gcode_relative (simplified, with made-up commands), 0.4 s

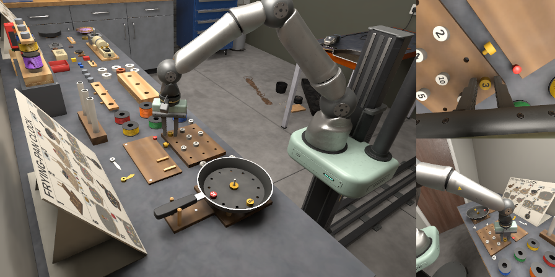R 536 -282 28, 0 0 -100, 84 -54 0, 27. Camera 915 482 600, -48 -67 -57, -84 54 6

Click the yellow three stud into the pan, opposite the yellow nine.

G91 G1 X-0.1 Y-0.1 Z4.8 A0.0 B0.0 C0.0 S0.4
